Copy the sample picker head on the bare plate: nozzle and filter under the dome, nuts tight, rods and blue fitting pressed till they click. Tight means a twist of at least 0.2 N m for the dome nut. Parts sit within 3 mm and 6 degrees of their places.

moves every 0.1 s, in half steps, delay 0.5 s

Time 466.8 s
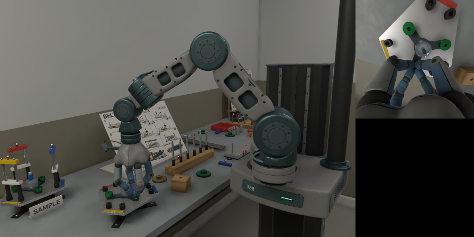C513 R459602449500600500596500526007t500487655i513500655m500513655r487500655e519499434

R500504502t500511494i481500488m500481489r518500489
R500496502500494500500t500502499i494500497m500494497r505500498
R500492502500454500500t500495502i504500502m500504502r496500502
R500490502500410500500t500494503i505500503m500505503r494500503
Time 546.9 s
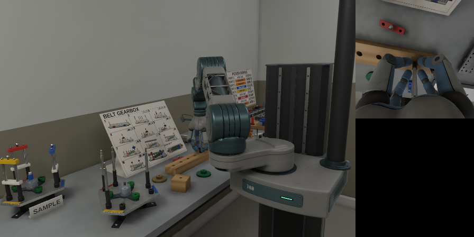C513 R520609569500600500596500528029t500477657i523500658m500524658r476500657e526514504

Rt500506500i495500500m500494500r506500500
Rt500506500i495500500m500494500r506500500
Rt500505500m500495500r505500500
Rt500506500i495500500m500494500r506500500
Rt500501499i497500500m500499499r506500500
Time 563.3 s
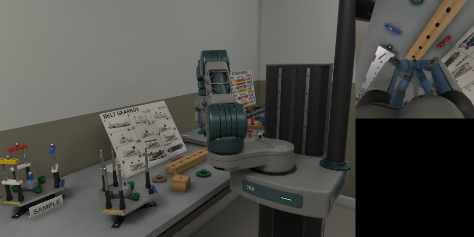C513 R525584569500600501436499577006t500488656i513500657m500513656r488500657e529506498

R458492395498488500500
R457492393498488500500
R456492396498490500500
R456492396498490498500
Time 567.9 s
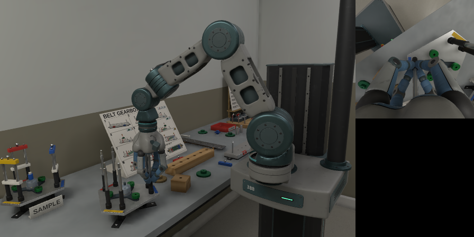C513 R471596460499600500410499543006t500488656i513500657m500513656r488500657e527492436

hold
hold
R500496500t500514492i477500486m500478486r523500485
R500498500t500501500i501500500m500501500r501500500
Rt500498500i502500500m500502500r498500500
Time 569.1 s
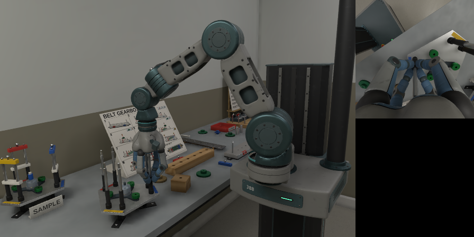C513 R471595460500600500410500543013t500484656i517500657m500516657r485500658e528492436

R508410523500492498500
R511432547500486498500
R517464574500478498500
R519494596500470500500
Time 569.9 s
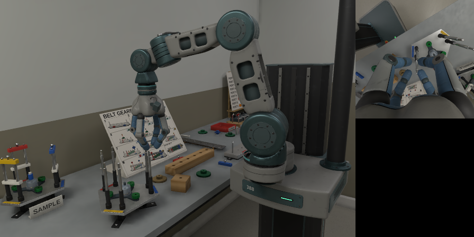C513 R473566466499600500407499536028t500477657i524500657m500524658r476500657e536487435

R514536607502464500500
R513536609502466500500
R511538610502466500500
R512536607502464500500
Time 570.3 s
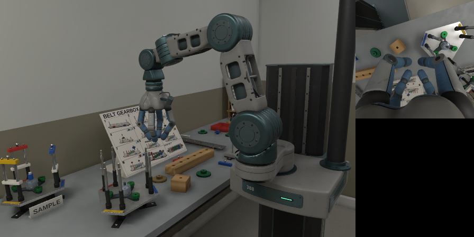C513 R476569489499600499401499511028t500477657i524500657m500524658r476500657e529489445

R512536605502464500500
R512538607502464502500
R514538607502464502500
R516536607502464502500
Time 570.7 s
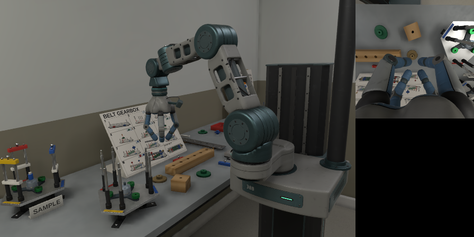C513 R479577512500600499401500485028t500477657i524500657m500524658r476500657e522494460

R516536603502466500500
R514534593502470500500
R511524571502476502500
R509516545500484502500
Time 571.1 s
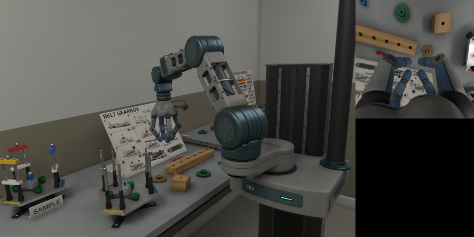C513 R482585535500600499409500459028t500477657i524500657m500524658r476500657e516501477

R505508521
R499502506502498500500
hold
R500498498
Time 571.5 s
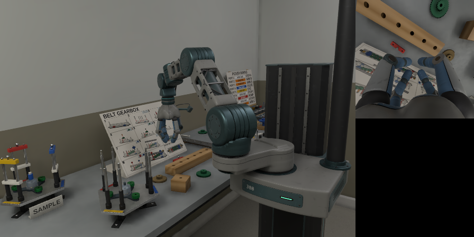C513 R485593555500600499421500439028t500477657i524500657m500524658r476500657e512508493

hold
B497500500
B491500499
B484500499
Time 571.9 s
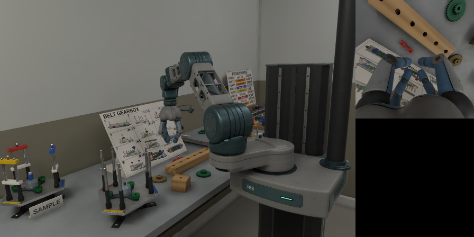C513 R485594560500600500424500435028t500477657i524500657m500524658r476500657e512509496

B477500499
B471500499
B465500499
B459500499
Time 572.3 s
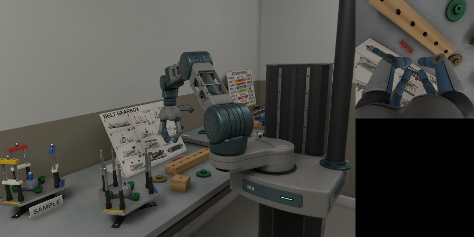C513 R486594560500600500424500435028t500477657i524500657m500524658r476500657e513509497

B454500500
B449500500
B444500499
B440500499
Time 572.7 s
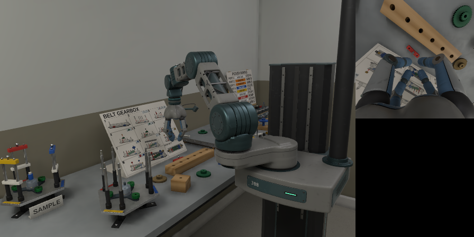C513 R493594569500600500424500435028t500477657i524500657m500524658r476500657e521509506

B437500499
B434500500
B432500500
B430500499
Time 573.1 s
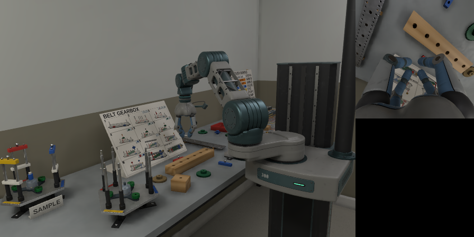C513 R507594585500600500424500435028t500477657i524500657m500524658r476500657e536509523

B429500499
B428500499
B429500500
B430500500
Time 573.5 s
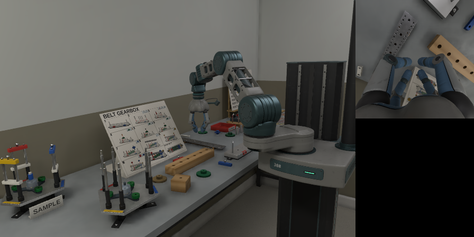C513 R526594607500600500424500435028t500477657i524500657m500524658r476500657e555509546

B431500499
B433500499
B436500499
B439500500
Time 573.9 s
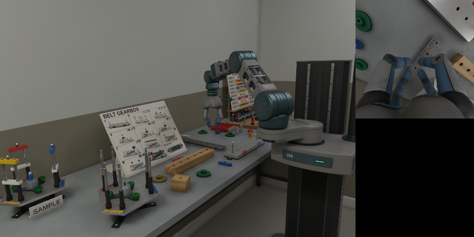C513 R547594631500600500424500435028t500477657i524500657m500524658r476500657e576509570

B443500500
B448500500
B453500499
B458500499
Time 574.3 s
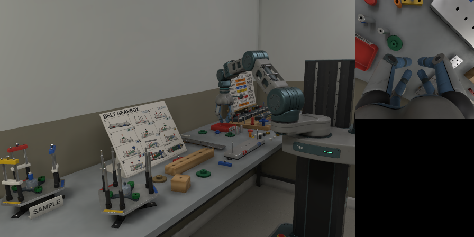C513 R567594654500600500424500435028t500477657i524500657m500524658r476500657e595509593

B463500500
B469500500
B476500500
B482500500
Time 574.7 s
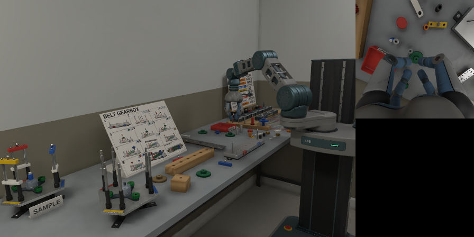C513 R583594673500600500424500435028t500477657i524500657m500524658r476500657e610509610

B488500500
hold
hold
hold
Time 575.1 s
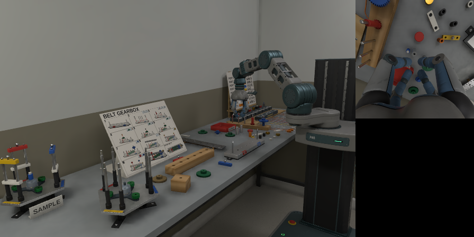C513 R593594685500600500424500436028t500477657i524500657m500524658r476500657e620509621

hold
hold
hold
R498510502500498500500t500497500i503500500m500503500r497500500
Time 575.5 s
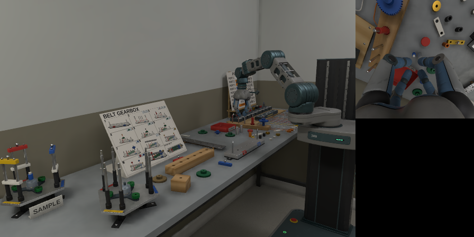C513 R596594688500600500423500436028t500477657i524500657m500524658r476500657e622509624

R499522506
R498538510500496500500r498500500
R496552511500496500500
R497560507
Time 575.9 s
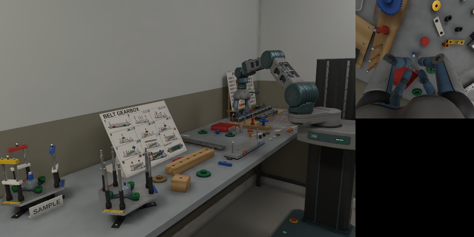C513 R596594688500600500423500436028t500477657i524500657m500524658r476500657e622509623

R498560502500498500500
R500556500
R500550500
R500542500
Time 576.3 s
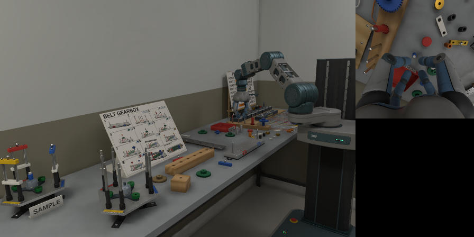C513 R595600689500600500425500434033t500474657i526500657m500526658r474500657e620512627

R500534500
R500526498
R500516500
hold
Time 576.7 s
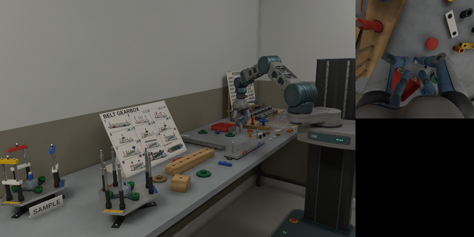C513 R595612690500600499426500433034t500474657i527500657m500527658r474500657e619517630

hold
R500500500
hold
Rt500504500i496500500m500495500r505500500
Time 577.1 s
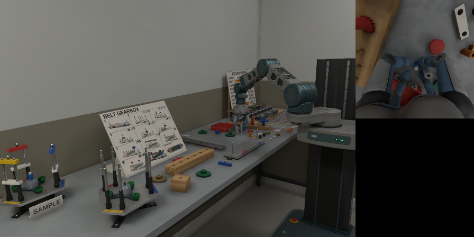C513 R595619690500600500426500433034t500474657i527500657m500527658r474500657e618520631

hold
Rt500504500i496500500m500495500r505500500
Rt500504500i496500500m500495500r505500500
Rt500504500i496500500m500495500r505500500
Rt500504500i496500500m500495500r505500500
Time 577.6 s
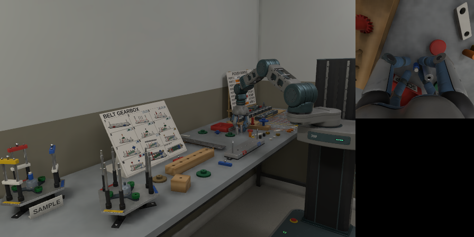C513 R595620690500600500426500433032t500475657i526500657m500526658r474500657e618520631

Rt500505500i496500500m500495500r505500500
Rt500505500i496500500m500495500r505500500
Rt500505500i496500500m500495500r505500500
Rt500501500i499500500m500498499r501500500
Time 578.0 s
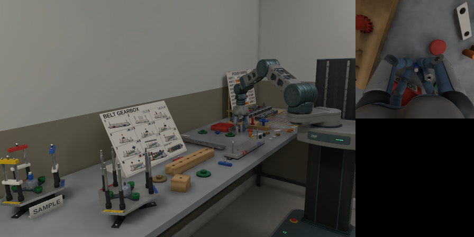C513 R595620690500600500426500433020t500480657i521500657m500519658r481500657e618520631

Rt500509495i487500493m500485492r513500493
Rt500517489i474500484m500473482r525500483
Rt500523484i466500476m500465474r533500475
R500492500t500522486i468500477m500466475r532500476
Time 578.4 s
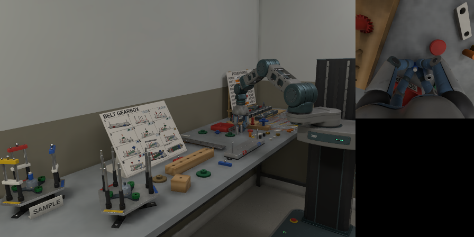C513 R595619690500600500426500433013t500484658i518500658m500516659r485500658e618520631

R500482500t500521487r531500478
R500468500
R502456498
R500444500
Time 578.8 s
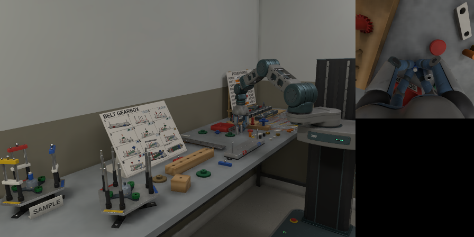C513 R595620690500600500426500433009t500486656i516500657m500514657r488500656e618520631

R500438500500500500500
R500430500
R500426500e507476481
R500438500
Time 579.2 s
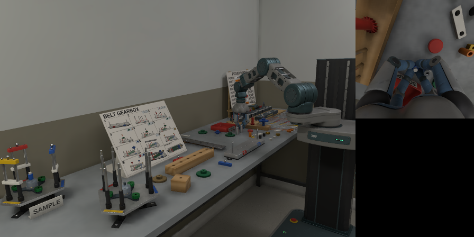C513 R595613690500600500426500433009t500486656i516500657m500514657r488500656e619517630

R500456500
R500478500
hold
hold
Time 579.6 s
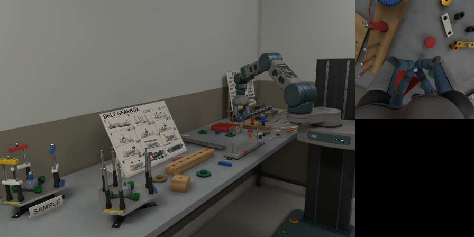C513 R595599690500600500426500433009t500486656i516500657m500514657r488500656e620511626

hold
B501500500
B507500500
R500500500 B514500500
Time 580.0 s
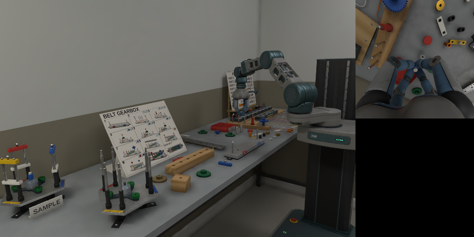C513 R595593690500600500426500433009t500486656i516500657m500514657r488500656e621509625

B522500500
B529500500
B535500500
B541500500
B548500500
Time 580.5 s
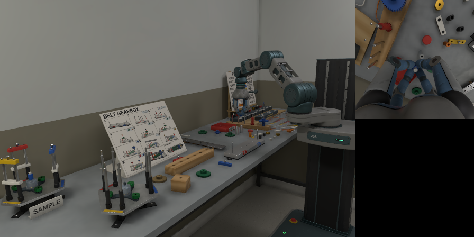C513 R593593688500600500426500433009t500486656i516500657m500514657r488500656e619509623

B553500500
B558500500
B562500500
B565500500
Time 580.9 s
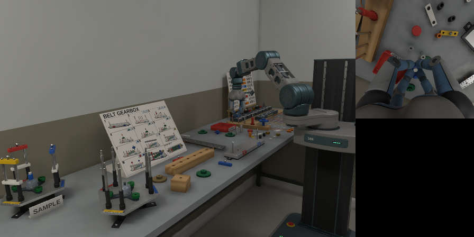C513 R583593676500600500426500433009t500486656i516500657m500514657r488500656e609509612

B567500500
Rt500520488i467500477m501466475r530500478 B569500500
B571500500
B571500500
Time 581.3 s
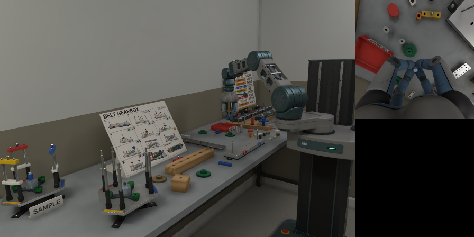C513 R566593657500600500426500433009t500486656i516500657m500514657r488500656e592509592

B570500500
Rm501466475 B568500500
Rm501466475 B566500500
Rm501466475 B563500500
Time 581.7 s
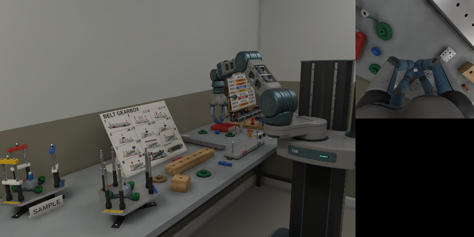C513 R546593634500600500426500433009t500486656i516500657m500514657r488500656e572509569

Rm501466475 B560500500
Rm501466475 B555500500
Rm502466475 B550500500
Rm502466475 B545500500
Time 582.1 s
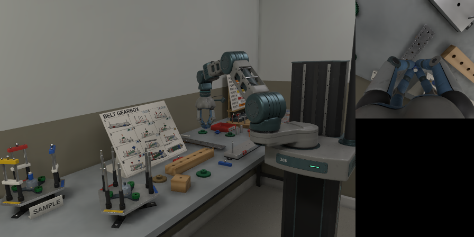C513 R526593611500600500426500433009t500486656i516500657m500514657r488500656e552509546

Rm502466475 B539500500
Rm502466475 B532500500
Rm502466475r530500479 B525500500
Rm502466475 B518500500
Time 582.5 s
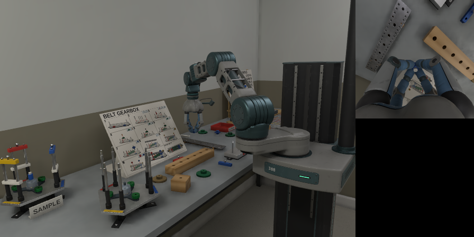C513 R510593592500600500426500433009t500486656i516500657m500514657r488500656e536509527

Rm502466475 B510500500
Rm502466475
Rm502466475
Rm502466475
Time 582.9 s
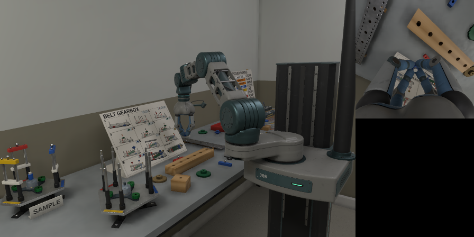C513 R500593581500600500426500433009t500486656i516500657m500514657r488500656e526509516

Rm502466475
Rm502466474
Rm502466474
Rm502466475
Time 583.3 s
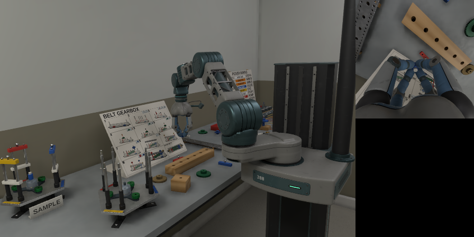C513 R499593579500600500426500433009t500486656i516500657m500514657r488500656e525509514

Rm502466475
Rm502466475
Rm502466475
Rm502466475
R495496491i467500476m502466475
R488490476m502466475
R475480453t501519489m502466475
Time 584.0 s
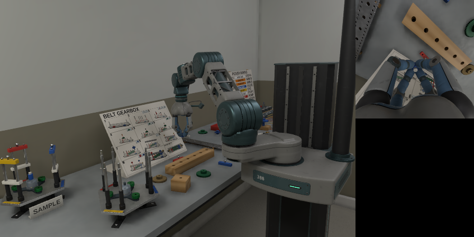C513 R499593579500600500426500433009t500486656i516500657m500514657r488500656e525509514

R461472431t501519489m502466475
R452466414t501520489m502466475
R450464409t501520488m502466474
R449464407t501520488m502466474
R449466407t501520488m502466475
R451470402t501520488m502466475
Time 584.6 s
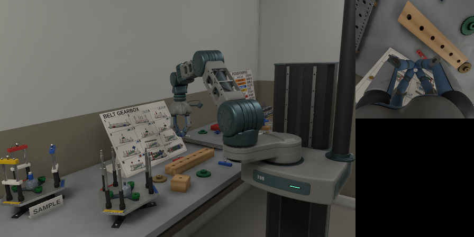C513 R495590572500600500426500433009t500486656i516500657m500514657r488500656e524506507

R454474400t501520488m502466475
R458480397t501520488m503466475
R458482397t501520488m503466475
R458484397t501520488m503466475
